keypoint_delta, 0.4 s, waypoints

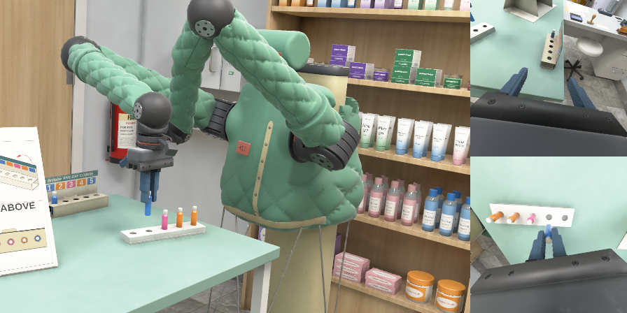R -178 368 1306, 0 100 -1, -61 0 -79, 14. L -271 367 1630, -54 46 -71, -79 1 61, 80. Camera 467, 2 19 98, 100 -8 0

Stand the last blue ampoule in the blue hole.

R414480607498501496504501504 L499501501500499499500499499
